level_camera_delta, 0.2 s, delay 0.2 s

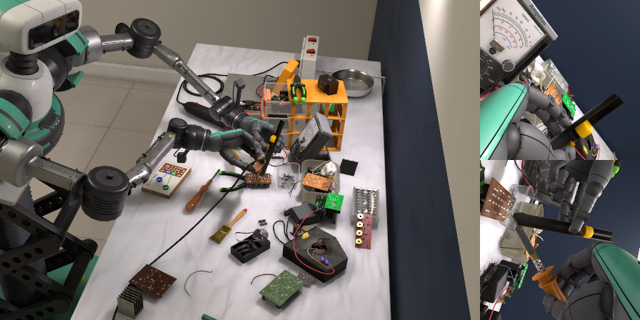R 75 1048 1393, 72 36 -59, 66 -11 74, 12, tips 22 39 123, 21 69 127, 3 63 127, -12 54 122, -27 57 109. L 122 1055 1495, 17 -3 -99, -95 -28 -15, 19, tips 14 -29 124, 24 -63 126, 6 -63 126, -9 -41 64, -22 -39 58. Base. Camera 1181, 2 59 80, 100 -4 0

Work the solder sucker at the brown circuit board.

R508510495500500500489t498519491i499483495m500496499r500500500l500500500 L496502501500500500485t500497500i500502499m500502499r500500500l500500500
